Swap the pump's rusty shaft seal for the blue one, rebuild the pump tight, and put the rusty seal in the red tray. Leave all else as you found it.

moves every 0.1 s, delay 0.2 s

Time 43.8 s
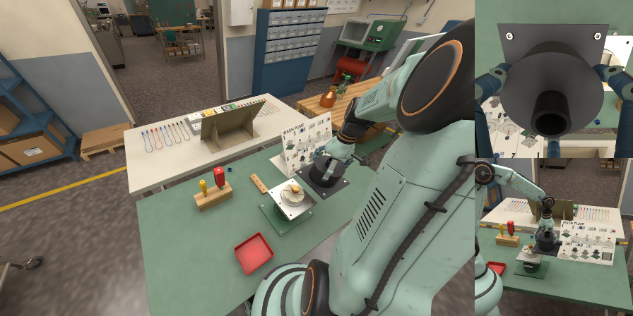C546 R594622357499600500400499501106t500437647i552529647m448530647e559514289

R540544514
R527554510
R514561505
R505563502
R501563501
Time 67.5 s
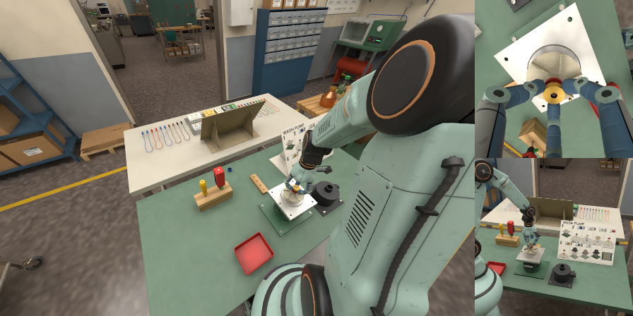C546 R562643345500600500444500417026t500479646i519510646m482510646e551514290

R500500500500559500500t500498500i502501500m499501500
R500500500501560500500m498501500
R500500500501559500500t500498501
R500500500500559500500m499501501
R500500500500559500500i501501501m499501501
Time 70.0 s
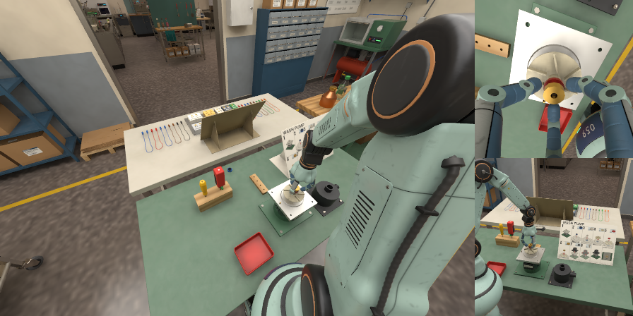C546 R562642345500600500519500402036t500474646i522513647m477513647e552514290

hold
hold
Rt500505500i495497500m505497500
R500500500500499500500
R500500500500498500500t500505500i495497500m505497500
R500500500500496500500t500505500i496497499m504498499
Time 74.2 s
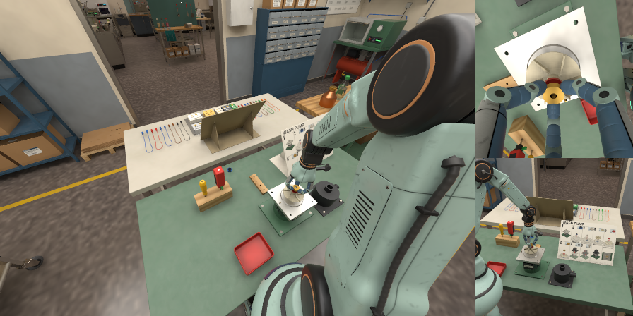C546 R562642345500600500461500408022t500481646i516509646m484509646e551514290

R500499500500516500500t500496500i503502500m497502500
R500500500500534500500
R500500500501550500500t500499500
R500500500501557500500t500499500i503502500m498501500
R500500500500559500500t500499501m498501500
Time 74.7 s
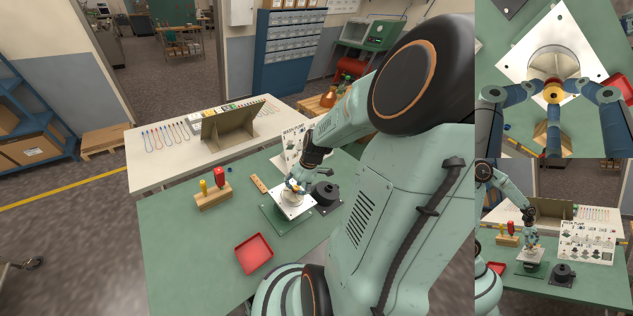C546 R562642345500600500429500430030t500476646i520511647m480511646e552514290

R500500500500559500500t500498501m498501500
R500500500500559500500
R500500500500559500500
R500500500500559500500
R500500500500559500500m500501500
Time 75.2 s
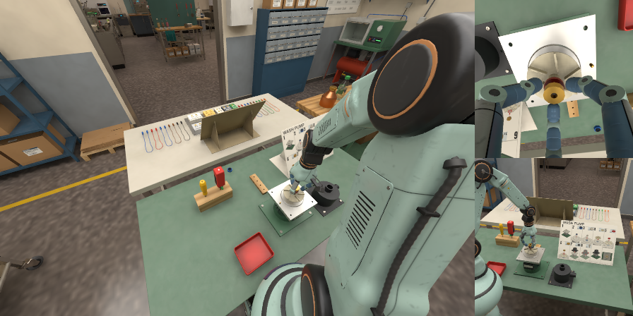C546 R562642345500600500405500532035t500475647i522513647m478512646e551514289

R500500500501559500500
R500500500501559500500
R500500500500559501500
R500500500500559501500
R500500500500559500500
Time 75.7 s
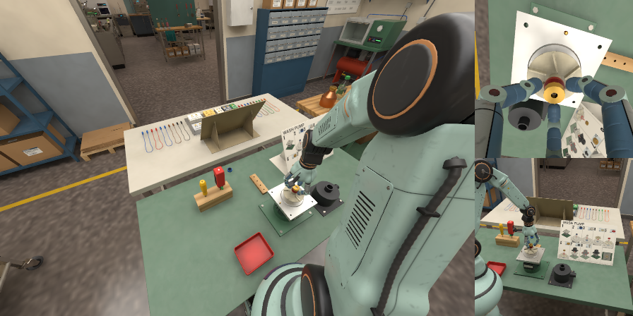C546 R562642345500600500486500599035t500475647i522513647m478513646e551514289

R499500500500559500500
R500500500501559500500
R500500500501558500500
R500500500500559500500
R500500500500558500500
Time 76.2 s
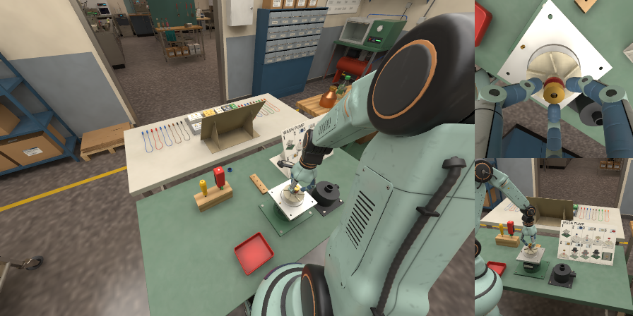C546 R562642345500600500583500556035t500475647i522513647m478513646e552514290

R500500500500559500500
R500500500501559500500
R500500500501558500500
R500500500500559500500
R500500500500559500500
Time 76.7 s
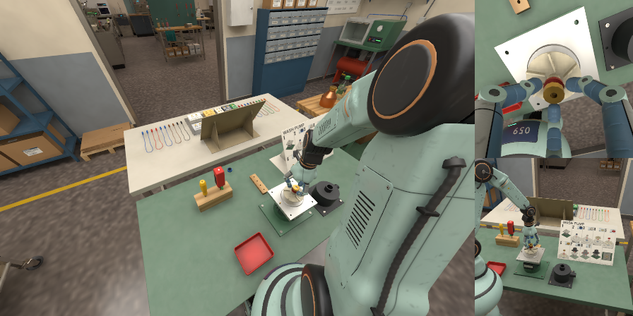C546 R562642345500600500588500452035t500475647i522513647m478513646e552514290

R500500500500560500500
R500500500500555500500
R500500500500534500500
R500500500500513500500
hold
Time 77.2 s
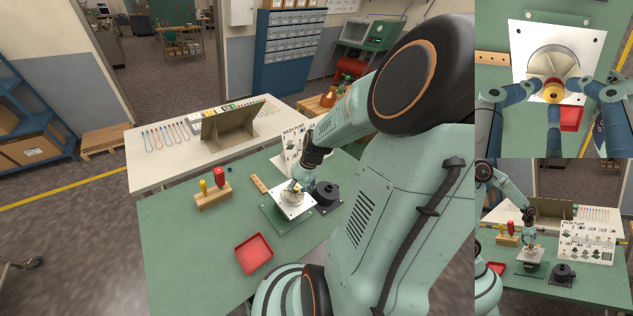C546 R562642345500600500503500400035t500475647i522513647m478513646e552514290

hold
R500500500500499500500t500505500i496498500m503498500
R500500500500498500500
R500500500500497500500t500505500i496498500m503498500
R500500500500496500500t500504500i496497500m503498500
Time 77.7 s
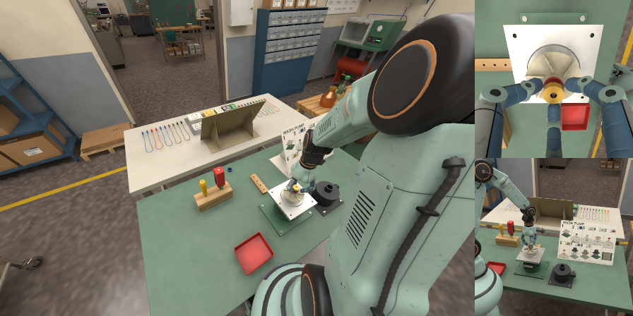C546 R562642345500600500499500400032t500477647i521512647m479512646e552514290

R500500500500490500500t500501500i496498500m503498500
R500500500500482500500m503498501
R500500500500465500500t500505498i496497498m504498498
R500500500500450500500t500512495i488492493m512494494
R500500500500443500500t500517492i482487488m517490489
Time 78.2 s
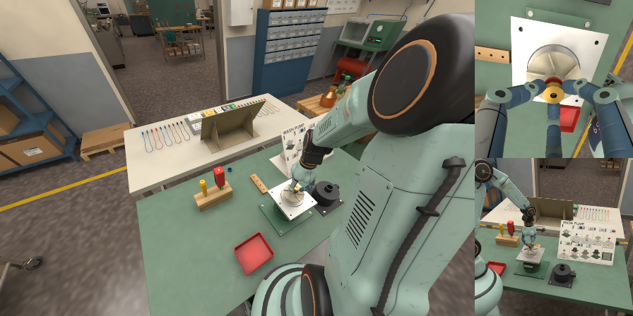C546 R562642345500600500522500402024t500480647i517511647m482510647e552514290

R500500500500442500500t500518491i481486487m519489488
R500499500500442500500i482485488m518489489
R500499500500441500500
R500499500500441500500
R500499500500441500500
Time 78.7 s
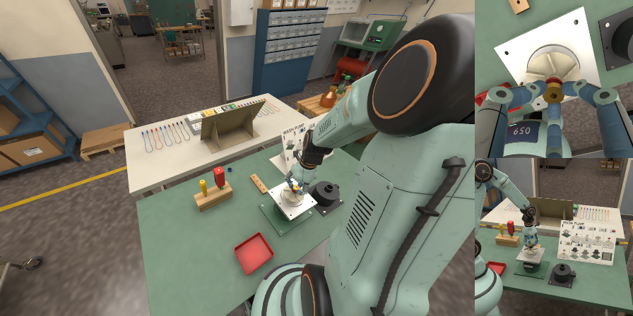C546 R562642345500600500596500472020t500482646i515510646m484510645e552514290

R500499500500442500500
R500499500499441499500
R500499500499442499500
R500499500500441500500i483484488
R500499499500440500500
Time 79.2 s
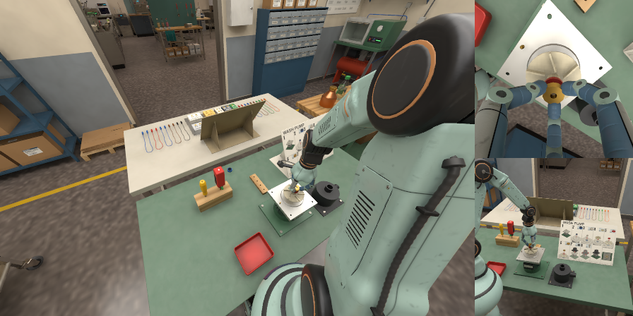C546 R562642345500600500569500573020t500482646i515510646m485510645e552514290

R500499499500442500500
R500499500499442500500
R500499500499441500500
R500499500500442500500
R500499499500441500500
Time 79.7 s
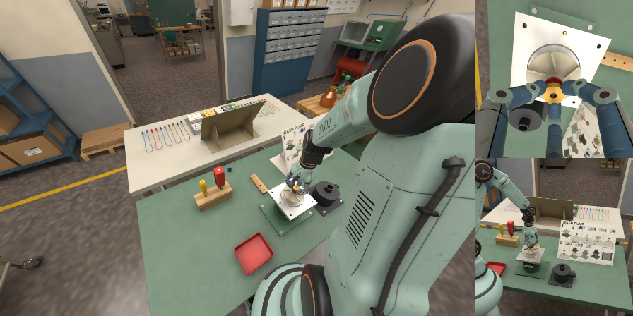C546 R562642345500600500466500594020t500482646i515510646m485510645e552514290

R500499499500441500500i483484488m516488490
R500499500500441500500
R500499500500441500500
R500500500500441499500
R500500500500442499500
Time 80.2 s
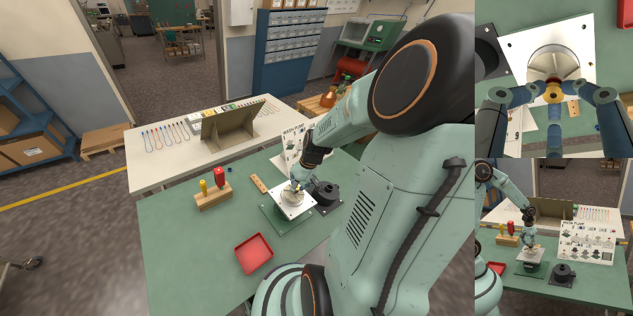C546 R562642345500600500401500511020t500481646i516509646m485510645e552514290

R500499500500442500500
R500498500500442500500
R501497500500445500500
R500498500500465500500
R500499500500487500500i483484488m515487490
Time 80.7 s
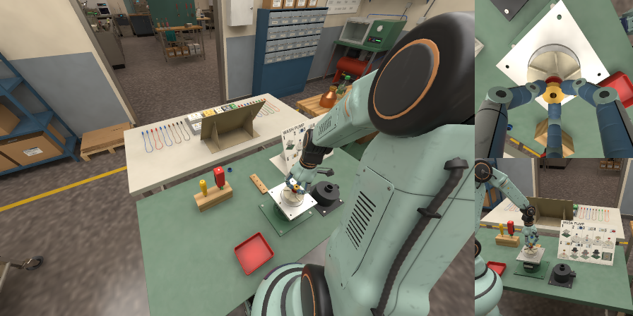C546 R562641345500600500444500417020t500481646i516509646m485510645e551514289

hold
hold
R499489500500503500500
R493479502500505500500
R474486508500510500500m514487491
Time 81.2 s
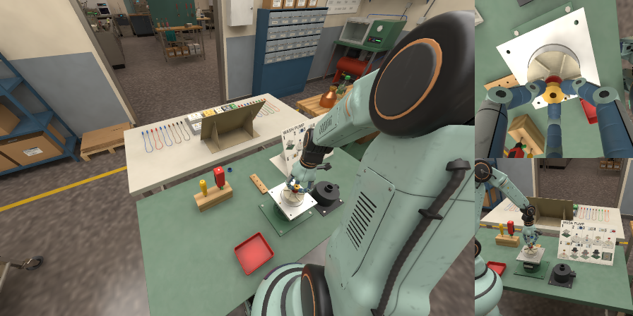C546 R562641345500600500462500408020t500481646i516508646m485509645e551514289

R454498514500516500500
R442505517500518500500
R439507518500519500500
R440513516500521501500
R444522516500522501500
